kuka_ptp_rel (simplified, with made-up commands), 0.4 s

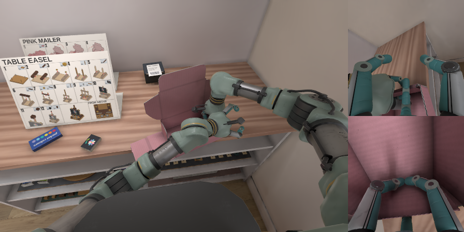R joints 69 36 -82 78 104 -98 96, 558 -251 797, 0 0 -100, 91 -42 0, 8, tips 0 -12 144, 10 0 143, -11 10 145. L joints 37 -9 -60 87 35 -53 102, 483 -306 902, 43 -81 -40, -90 -40 -16, 70, tips 0 43 147, 37 -21 146, -37 -21 147. Torso joints 372. Base. Head -8 49. Camera 103 -14 1404, 65 -9 -75, -14 -99 0

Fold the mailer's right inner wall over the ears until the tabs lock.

R: PTP_REL {A1 -0.07, A2 -0.03, A3 0.08, A4 -0.30, A5 0.02, A6 0.08, A7 -0.33}
R: GRIP(0.0)
L: PTP_REL {A1 -1.16, A2 0.50, A3 -0.56, A4 -1.88, A5 -1.02, A6 3.30, A7 -1.85}
L: GRIP(69.7)
